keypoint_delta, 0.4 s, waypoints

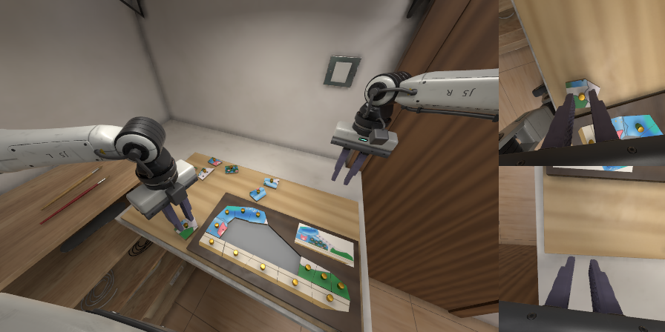R 281 368 356, 0 100 0, -87 0 49, 24. L -177 410 235, 0 100 0, 55 0 83, 24. Base. Camera 463, 0 67 75, 100 0 0

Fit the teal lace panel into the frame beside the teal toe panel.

R500500500 L499517500501499499501499499 B500500500
